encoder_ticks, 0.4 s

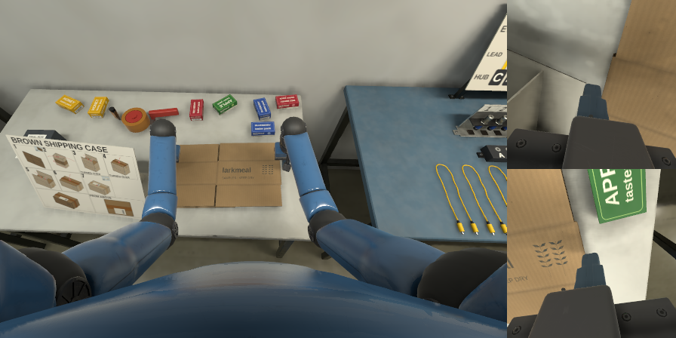R joints -11 20 76 0 -96 10, 552 -124 841, 0 0 -100, 1 -100 0, 0. L joints 8 19 76 -15 -93 -9, 548 340 841, 0 26 -97, 1 -97 -26, 0. Torso joints 732. Base. Head 0 61. Camera 96 0 1639, 48 0 -88, 0 -100 0
1922,2279,2909,2046,957,2165,0,2140,2264,2916,1879,989,1949,0,732,0,0,2048,2048,2746

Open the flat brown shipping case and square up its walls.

1928,2279,2867,2046,998,2159,0,2143,2270,2869,1880,1029,1957,0,732,0,0,2048,2050,2746
